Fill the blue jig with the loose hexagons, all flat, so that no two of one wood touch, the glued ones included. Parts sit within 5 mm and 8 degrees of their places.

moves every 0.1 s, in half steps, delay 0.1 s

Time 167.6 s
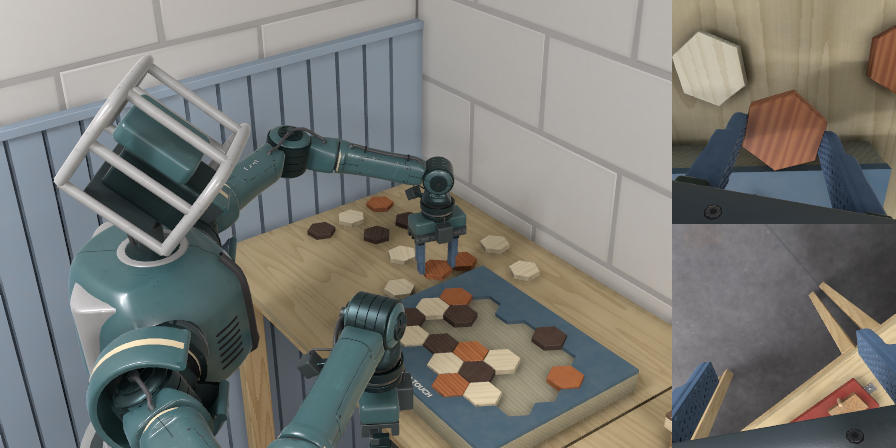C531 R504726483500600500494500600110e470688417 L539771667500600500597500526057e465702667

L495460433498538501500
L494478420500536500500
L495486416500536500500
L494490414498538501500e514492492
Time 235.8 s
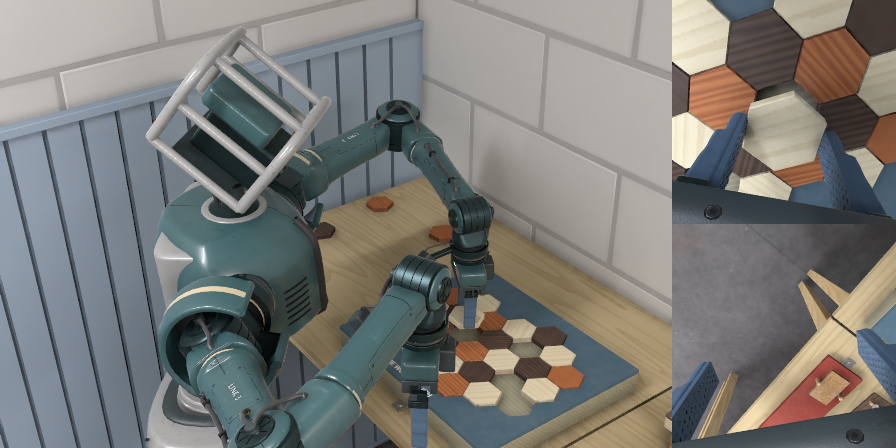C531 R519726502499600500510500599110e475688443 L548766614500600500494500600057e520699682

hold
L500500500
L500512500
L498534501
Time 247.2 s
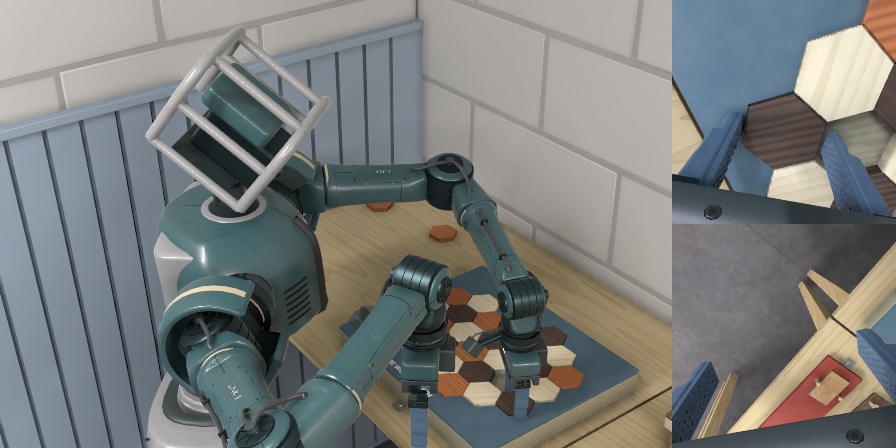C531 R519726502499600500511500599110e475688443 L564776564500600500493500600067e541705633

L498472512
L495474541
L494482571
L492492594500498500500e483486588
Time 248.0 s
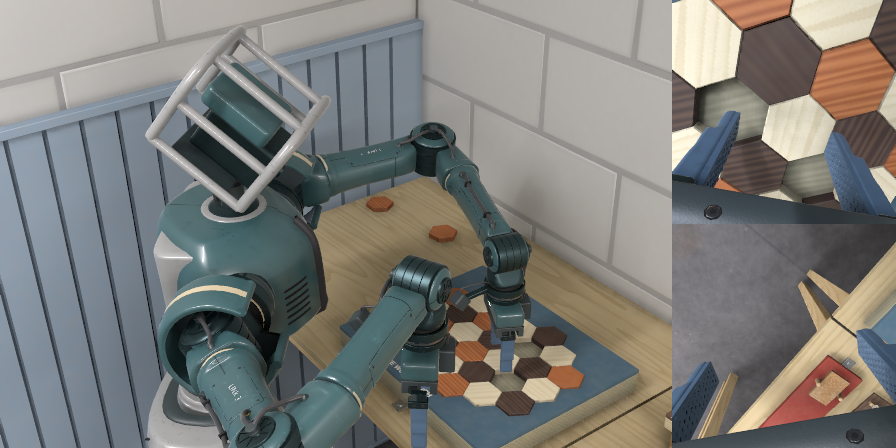C531 R520726502499600500511500599110e475688443 L561771596501600500492500600068e533701663

L487502608501498502500
L488500606
L491498607500498500500
L489502610e435500569
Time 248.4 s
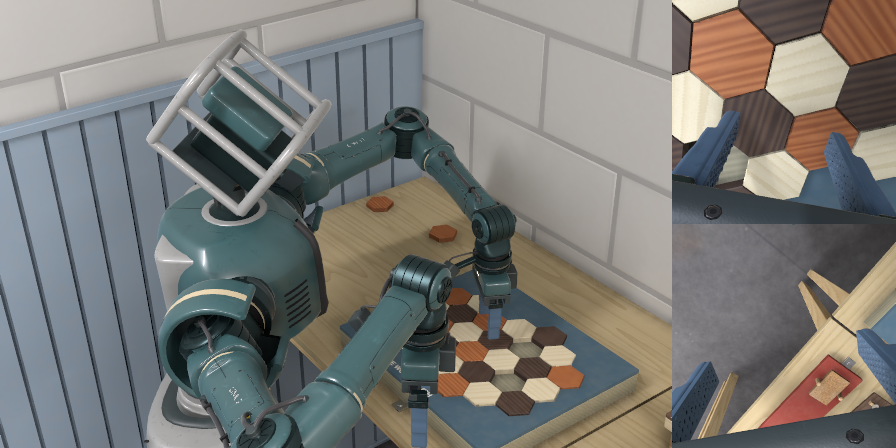C531 R519726502500600500511500599110e476689443 L558771619500600499490501600068e520701682

L489502608503496501500
L488502606
L488502606
L488500606500498500500
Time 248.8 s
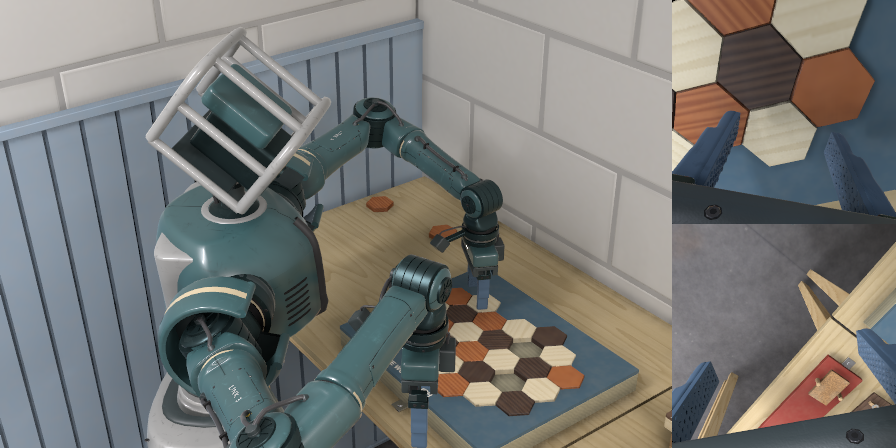C531 R519726502499600500511500599110e476689443 L556771643500600500489500599068e504702695

L489500608
L491502607500498500500
L491502607501498502500
L489500608501496502500
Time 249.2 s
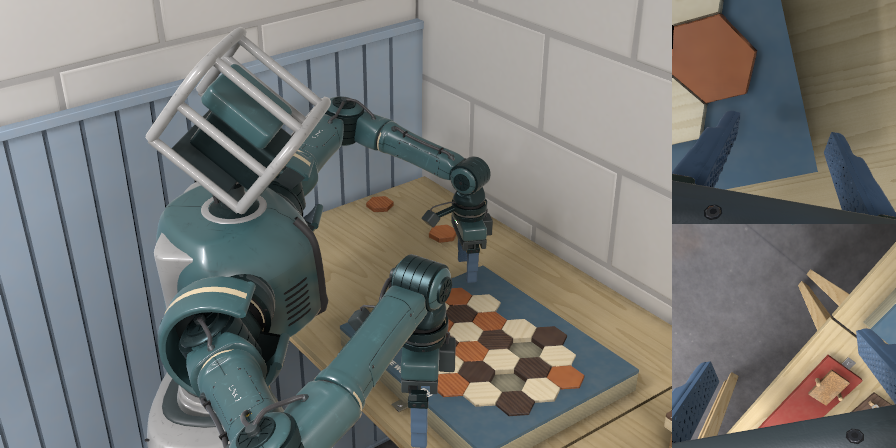C531 R519726502499600500511500599110e476689443 L554771667500600500487500599068e489705702

L488500606
L488502606502498499500
L489502608502498499500
L490500605
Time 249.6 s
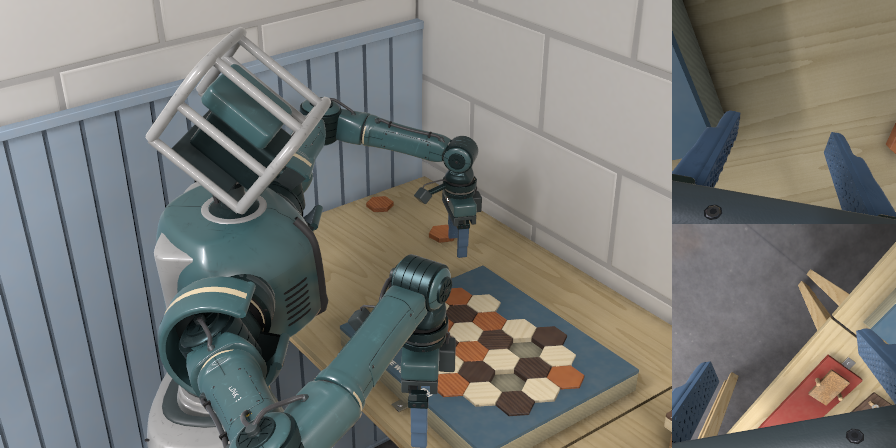C531 R519726502499600500511500599110e476689443 L551772691500600500485500599068e478706705

L490500605500498500500
L489504608
L489510603503498501500
L491520587
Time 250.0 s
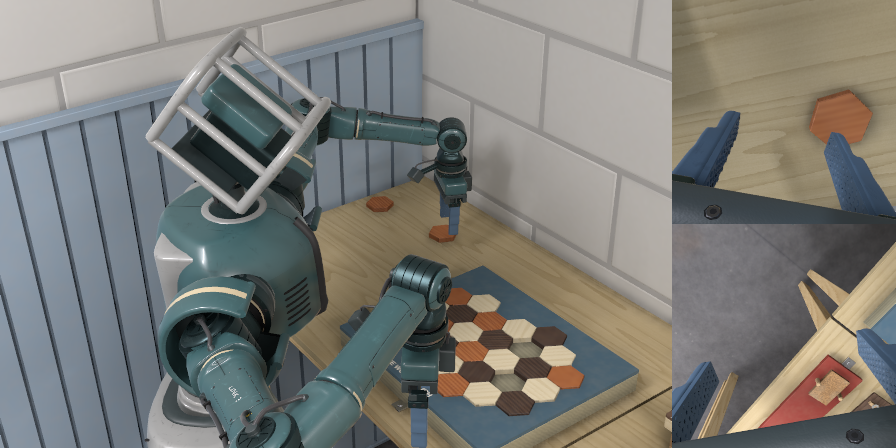C531 R519726502500600500511500599110e476689443 L548773714500600500484500599068e475706706

L494530567502498499500
L496534538
L499528513
L501516502
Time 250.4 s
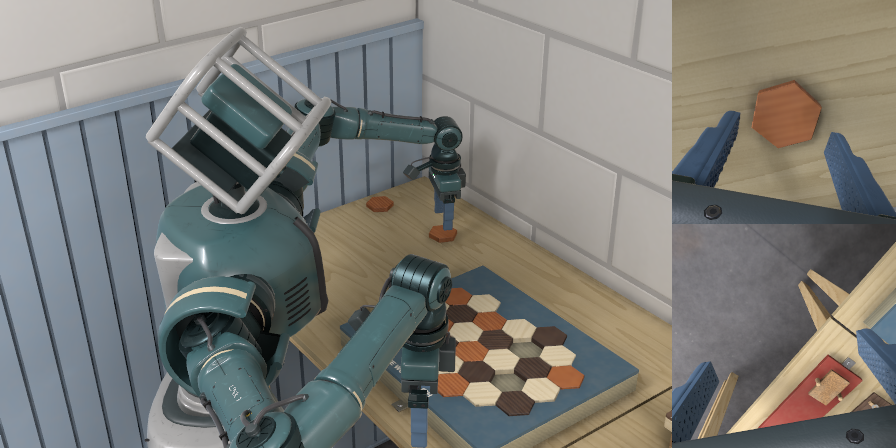C531 R519726502499600500511500599110e476689443 L548779723500600500483500599068e477706705

L500506500500500500500
hold
hold
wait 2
L500514500
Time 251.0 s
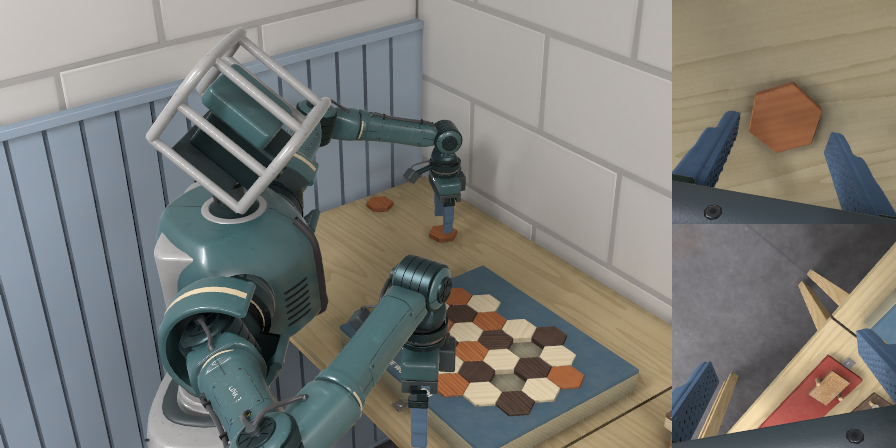C531 R519726502499600500511500599110e476689443 L548780723500600500483500599068e477706705

L498530501
L498530501
L501522502
hold
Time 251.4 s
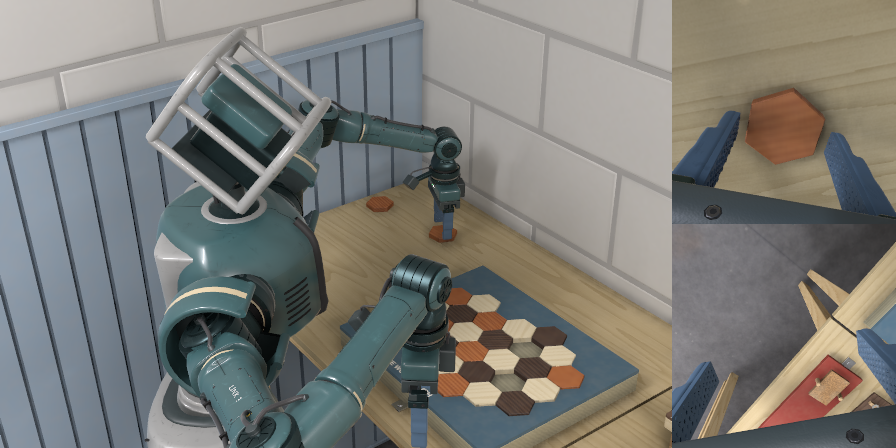C531 R519726502499600500511500599110e476689443 L547785724500600500483500599068e479707705

hold
L499500498
L500500500500500500482
hold
L500500500
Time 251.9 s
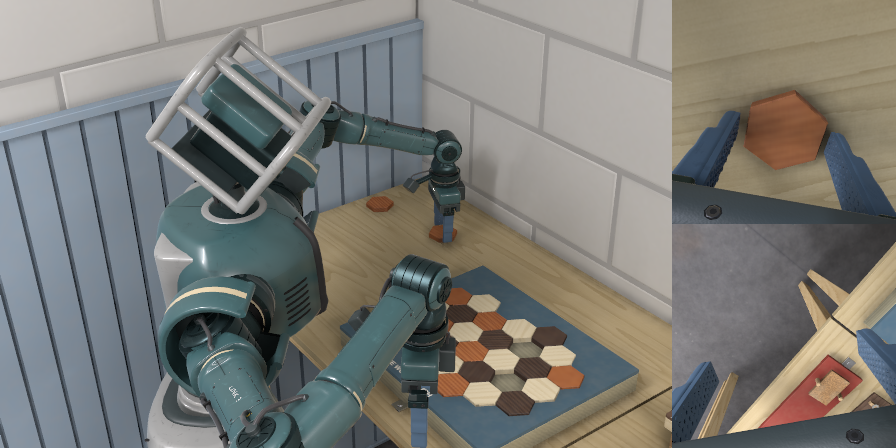C531 R519726502499600500511500599110e476689443 L548786724500600500483500599063e479707705

hold
hold
hold
L500492500500500500490
L499476498
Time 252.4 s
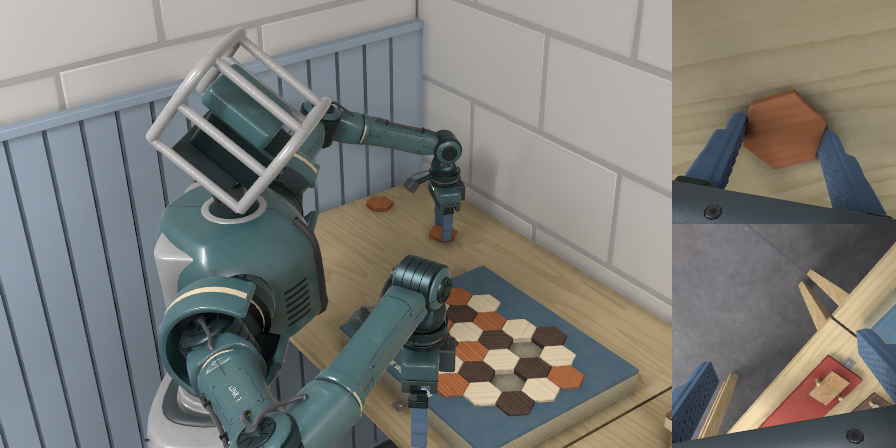C531 R519726502499600500511500599110e476689443 L548785724500600500483500599057e479707705

L504460488500498500500
L508446471500492500500
L512446448500486500500
L517456424500480500500
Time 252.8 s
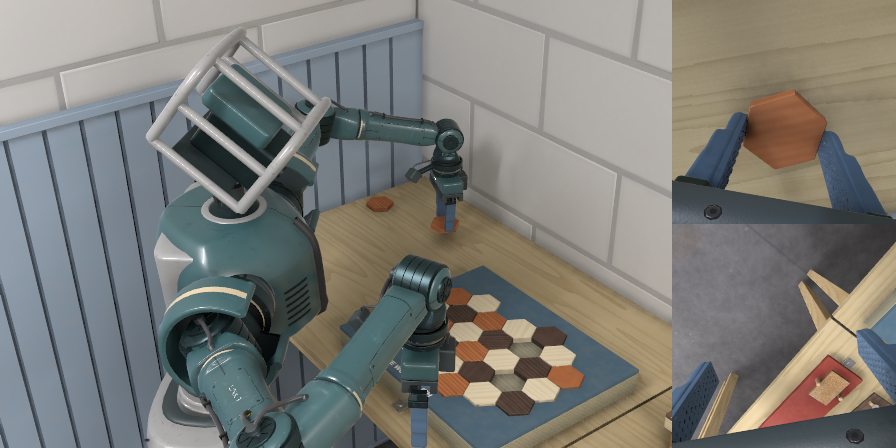C531 R519726502499600500511500599110e476689443 L549775717500600500477500597057e476706705

L520470408500478500500
L522482403500478500500
L523490401500478500500
L523494401498478501500
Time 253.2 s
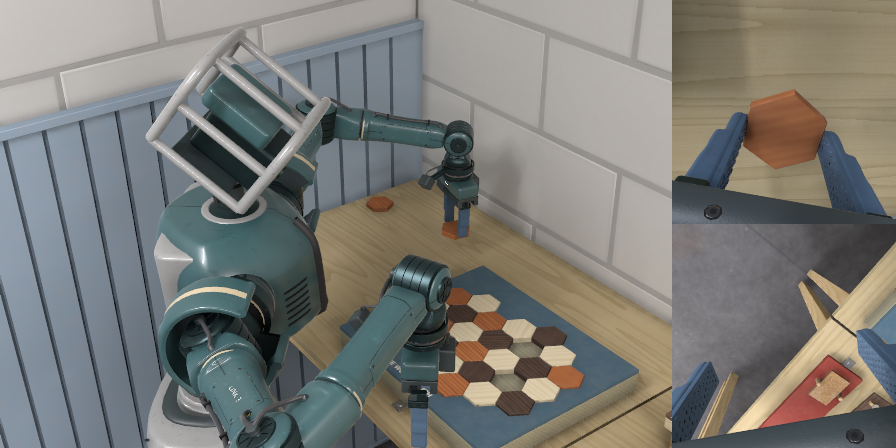C531 R519726502499600500511500599110e476689443 L553770696500600501461499592057e480706705

L523492401497478499500
L523492401499478498500
Re500500500 L521492401500478500500e550492485
L521492401500478500500
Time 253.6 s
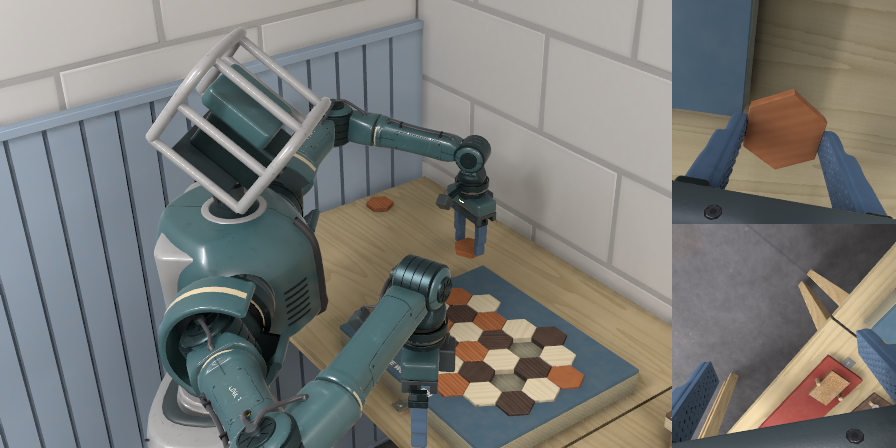C531 R519726502499600500511500599110e476689443 L558769674500600501447500585057e490705702

L523490401500478500500
L521494401498478501500
L521492401499478498500
L523492401499478498500
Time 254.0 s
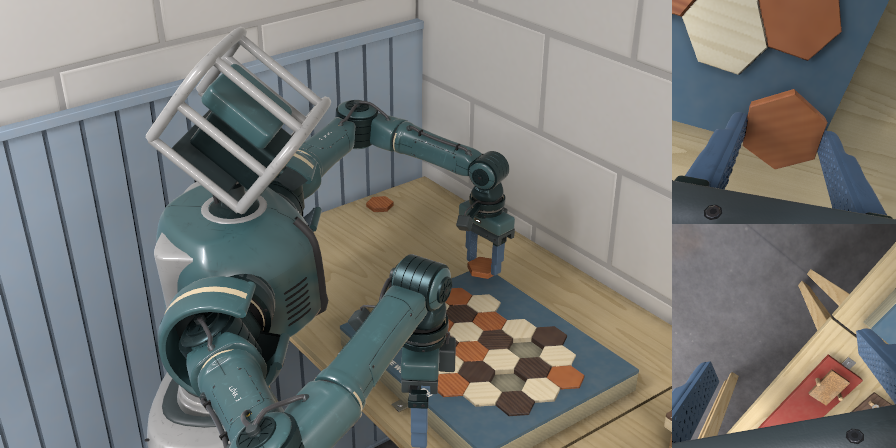C531 R519726502499600500511501599110e476689443 L563767652500600501433500574057e503705696

L524492402500478500500e564492455
L524492402500478500500e564492451
L523490401499478498500e562490445
L521492399499478498500
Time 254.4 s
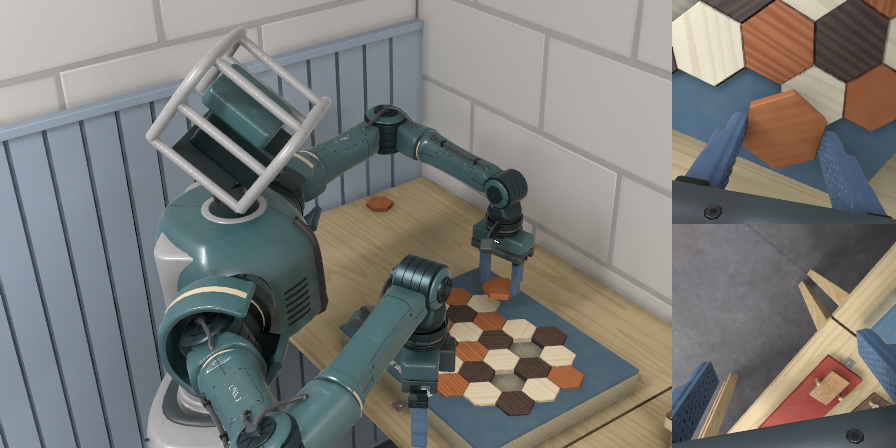C531 R519726502499600500511501599110e476689443 L568765631500600501422500562057e518703685

L521492401499478498500
L523492401500478500500
L522494408500480500500
L519500422499484498500
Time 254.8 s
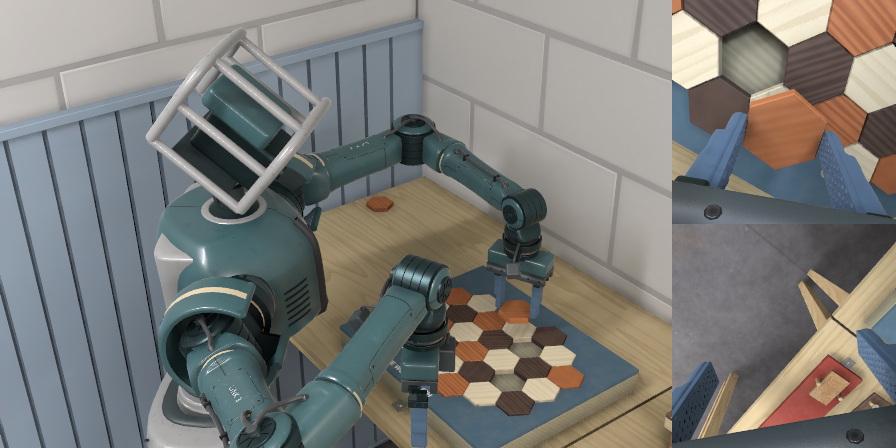C531 R519726502499600500511500599110e476689443 L573763609499600501413499549057e530703669

L512510444497490499500e522500459
L507518469
L504516488
hold
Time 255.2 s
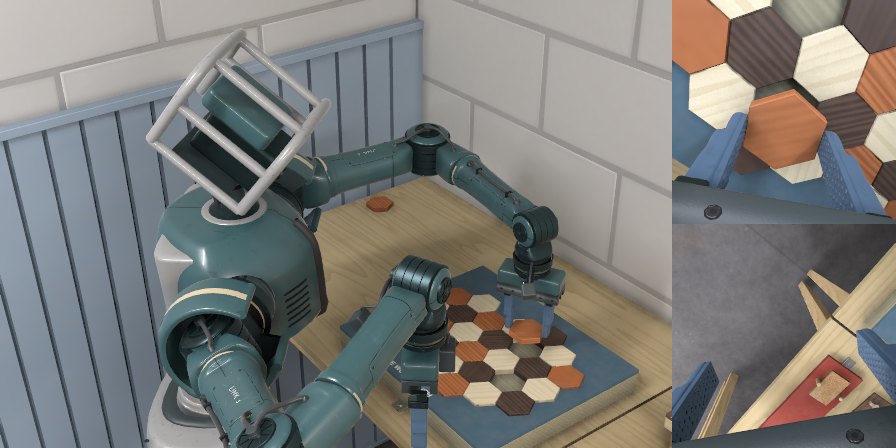C531 R519726502499600500511500599110e476689443 L575766601500600500411500545057e533704662

hold
hold
L499522503
L498540505
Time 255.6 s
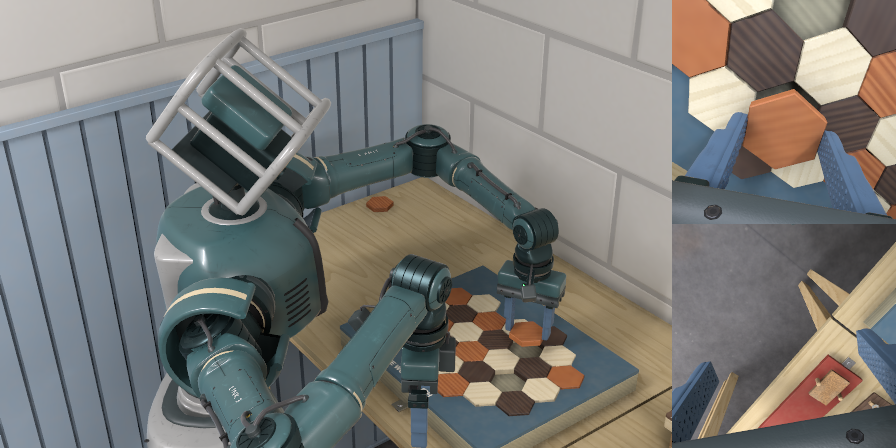C531 R519726502500600500511500599110e476689443 L575768601500600500411500545057e533705663

L500536504502498499500
L501518502
L500510500
L500508500
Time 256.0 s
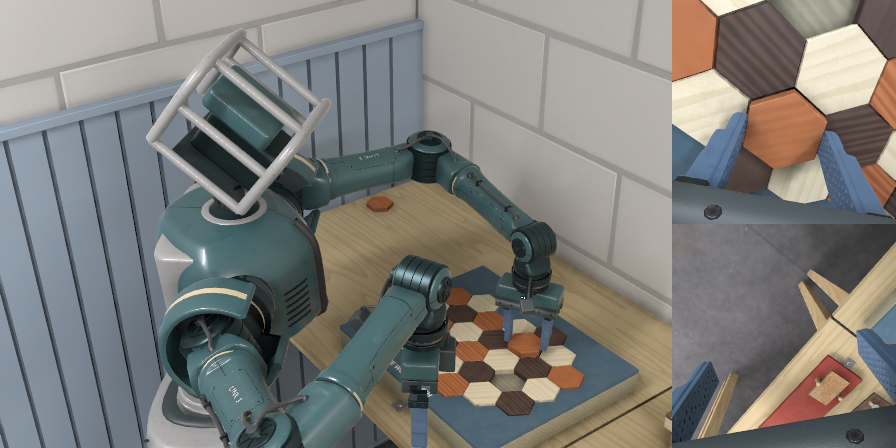C531 R519726502499600500511500599110e476689443 L575773602500600501410500544057e533707662

L500508500
L500508500500500500510
L500504500500500500506
hold
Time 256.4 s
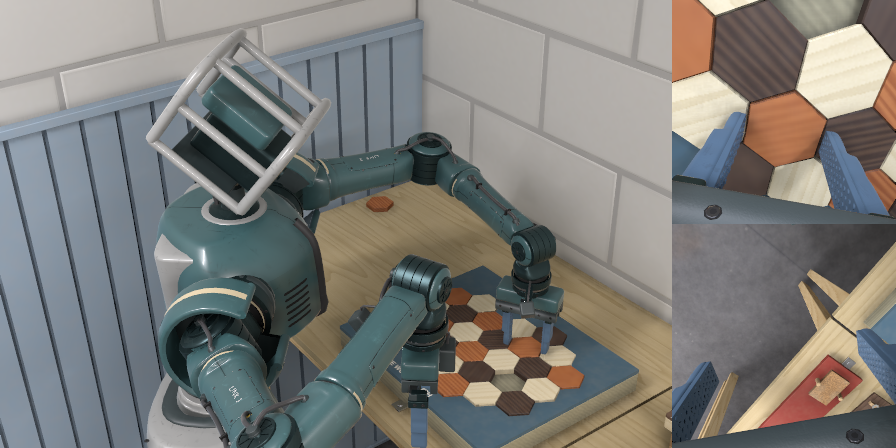C531 R519726502499600500511500599110e476689443 L575775602500600501410500544063e533708662

hold
L500498500498500501505
L497486503
L494472513500500500500
